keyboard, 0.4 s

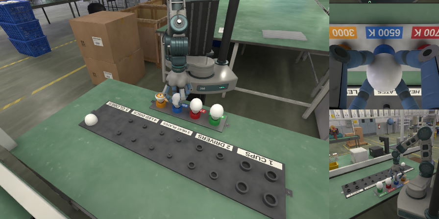R 49 497 653, 0 100 -1, 29 -1 -96, 52, tips 0 -35 156, 36 0 157, 0 36 157, -36 0 156. Base. Camera 575, -2 66 75, 100 3 0

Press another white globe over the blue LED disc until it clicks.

> r8 x15
